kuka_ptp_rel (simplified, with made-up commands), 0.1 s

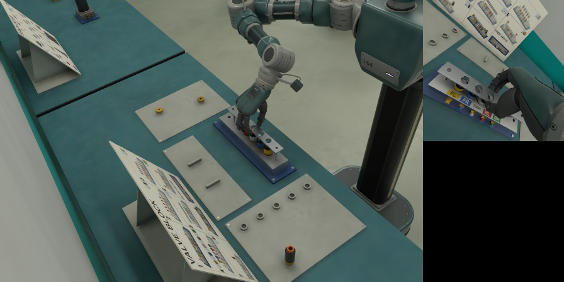R joints 77 58 -83 135 -134 84 -104, 454 -130 900, 0 -2 -100, 100 1 0, 25, tips 15 26 124, 24 66 125, 6 66 125, -10 42 56, -22 41 51. Torso joints 629. Base. Camera 957 577 1733, -31 -63 -71, -84 54 -11

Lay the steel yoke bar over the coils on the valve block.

PTP_REL {A1 -0.25, A2 0.23, A3 -0.03, A4 0.04, A5 -0.29, A6 -0.43, A7 0.07}
GRIP(10.3)
